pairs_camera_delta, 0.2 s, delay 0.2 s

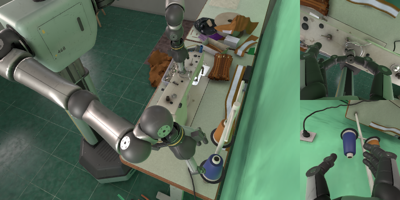R 149 166 657, 57 50 65, 1 -80 60, 68, tips 0 -44 145, 23 41 147, 0 42 146, -23 42 147. L 168 -159 1106, 28 56 78, -9 83 -56, 15, tips 0 19 128, 23 -77 145, 0 -14 130, -23 -78 145. Camera 1084, -8 -60 -80

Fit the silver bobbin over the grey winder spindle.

R: position x=+0 y=+0 z=+0 thumb thumb_x=+0 thumb_y=+0 thumb_z=+0 middle middle_x=+0 middle_y=+0 middle_z=+0 ring ring_x=+0 ring_y=+1 ring_z=+0 | L: position x=+0 y=+3 z=+4 rotation rx=+0.1 ry=-0.1 rz=+0.0 grip=-14 thumb thumb_x=+0 thumb_y=-5 thumb_z=-2 index index_x=+0 index_y=+0 index_z=+0 middle middle_x=+0 middle_y=+7 middle_z=-3 ring ring_x=+0 ring_y=+1 ring_z=+0
